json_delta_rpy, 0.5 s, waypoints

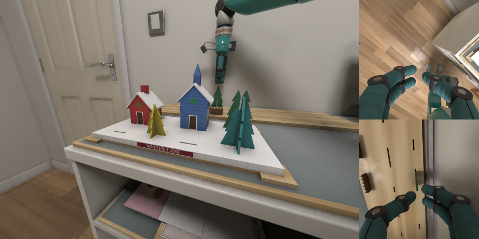R 662 -295 133, 7 -4 -100, 84 -53 7, 9, tips 0 -14 145, 12 12 146, -12 12 146. L 421 313 211, 0 0 -100, 12 -99 0, 9, tips 0 14 146, 12 -12 146, -12 -13 147. Base. Head -13 17. Camera 183 -20 123, 93 -21 -29, -22 -98 0

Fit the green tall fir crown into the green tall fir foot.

{"right": {"position": {"x": -0.6, "y": 1.5, "z": -43.7}, "rotation": {"roll": 0.0, "pitch": -0.1, "yaw": 0.1}, "grip": 0.10, "thumb": {"thumb_x": 0.0, "thumb_y": -2.0, "thumb_z": 0.0}, "index": {"index_x": 0.0, "index_y": 2.0, "index_z": 0.0}, "middle": {"middle_x": 0.0, "middle_y": 2.0, "middle_z": 0.0}}, "left": {"position": {"x": 0.1, "y": 0.1, "z": -0.1}, "thumb": {"thumb_x": 0.0, "thumb_y": 0.2, "thumb_z": 0.1}, "index": {"index_x": 0.0, "index_y": 0.3, "index_z": -0.1}, "middle": {"middle_x": 0.0, "middle_y": -0.4, "middle_z": 0.1}}, "base": {"forward": 0.1, "left": 0.0, "turn_left": 0.0}}
